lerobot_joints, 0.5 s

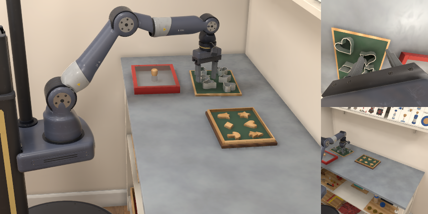R joints 5 48 43 0 90 75, 644 -52 65, 0 0 -100, -99 -17 0, 66. Torso joints 360. Base. Camera -252 -1839 856, 33 84 -42, 93 -36 1
{"j1.pos": 5.1, "j2.pos": 47.8, "j3.pos": 42.7, "j4.pos": -0.1, "j5.pos": 89.5, "j6.pos": 75.4, "grip.pos": 60, "t1.pos": 359.6, "forward.pos": 0.0, "left.pos": 0.0, "turn_left.pos": 0.0}

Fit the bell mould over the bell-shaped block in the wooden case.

{"j1.pos": 3.0, "j2.pos": 52.4, "j3.pos": 35.2, "j4.pos": -0.4, "j5.pos": 92.7, "j6.pos": 74.5, "grip.pos": 60, "t1.pos": 359.7, "forward.pos": 0.1, "left.pos": 0.1, "turn_left.pos": 0.0}
